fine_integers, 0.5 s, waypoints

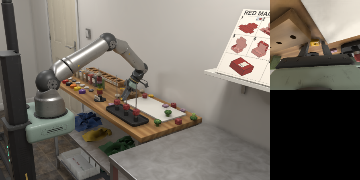R 569 146 898, -48 23 -85, -43 -90 0, 45. Base. Camera -403 -1340 1532, 55 77 -31, 81 -58 0
56946,14588,89774,-28382,6351,8213,4545,0,0,0

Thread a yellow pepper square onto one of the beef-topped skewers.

56830,14425,90974,-28382,6352,8210,3045,3,-30,1
